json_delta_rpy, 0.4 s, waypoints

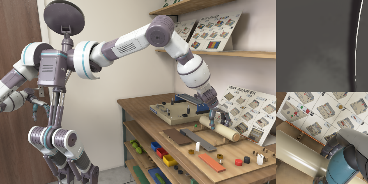R 168 -959 895, 0 0 -100, 60 -80 0, 52, tips 22 22 153, 30 94 154, 6 94 154. L 154 340 845, -36 -28 -89, -25 95 -19, 93, tips 21 -1 153, 30 -115 154, 6 -115 154. Base. Camera -1045 -809 1397, 93 27 -24, 28 -96 -2

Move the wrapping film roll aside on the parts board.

{"right": {"position": {"x": -0.1, "y": 0.5, "z": -5.2}, "rotation": {"roll": -0.1, "pitch": 0.0, "yaw": 0.0}, "grip": 0.31, "thumb": {"thumb_x": 1.9, "thumb_y": 23.3, "thumb_z": -4.8}, "index": {"index_x": -0.4, "index_y": -15.0, "index_z": -3.0}, "middle": {"middle_x": -0.7, "middle_y": -9.0, "middle_z": -2.1}}, "left": {"position": {"x": -0.1, "y": 0.4, "z": -0.2}, "thumb": {"thumb_x": 0.2, "thumb_y": -0.3, "thumb_z": -0.4}, "index": {"index_x": 0.0, "index_y": 0.3, "index_z": -0.3}, "middle": {"middle_x": 0.0, "middle_y": -0.2, "middle_z": 0.0}}, "base": {"forward": 0.0, "left": 0.1, "turn_left": 0.0}}
